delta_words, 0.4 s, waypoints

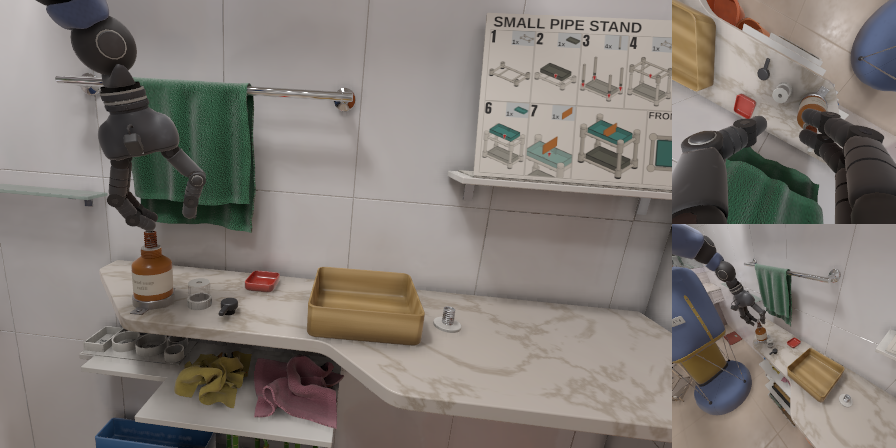R -284 154 614, 16 95 27, -93 24 -28, 44, tips 0 -34 176, 15 32 178, -15 32 178. Camera 345, 2 25 97, 100 -7 0

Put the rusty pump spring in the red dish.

R left 41 up 16 away 9 tipaway 13 cw 33 tipleft 8 open 1t500501500i500500500m500499500
